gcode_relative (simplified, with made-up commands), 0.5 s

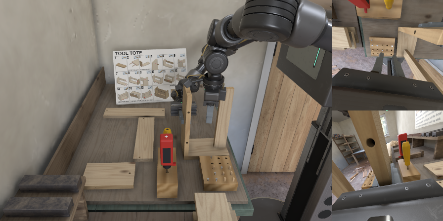R 530 -21 175, 0 100 0, 100 0 -1, 18. L 468 99 264, -1 0 -100, -23 -97 0, 23. Base. Camera 663 854 741, -5 -86 -51, -100 6 1

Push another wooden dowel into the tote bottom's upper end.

T1 G91 G1 X0.0 Y0.0 Z0.0 A0.0 B0.0 C0.0 S0.2
T2 G91 G1 X-21.4 Y23.4 Z-103.9 A0.1 B-0.1 C-0.7 S23.1
